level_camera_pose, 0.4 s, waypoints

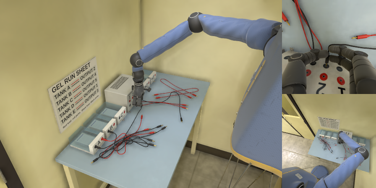R -31 974 1337, 1 99 11, -32 11 -94, 0, tips 0 -13 158, 15 8 159, -15 11 160. Base. Camera 1016, -1 55 83, 100 2 0
R492744584501599511468511406000t500500500i500500500m500500500 B500500500

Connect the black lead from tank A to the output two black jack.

R490743585501599512469511406000t500505497i500498499m500495498
